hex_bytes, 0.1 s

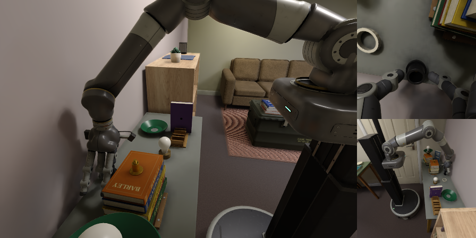R -252 455 481, -7 100 0, -1 0 -100, 49, tips 0 -38 176, 30 121 160, 0 35 177, -30 124 157. Base. Camera 510, 1 46 89, 100 -2 0

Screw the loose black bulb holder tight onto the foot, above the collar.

8007FE81B800800800A5F800800800800800800800800800800800800800800800
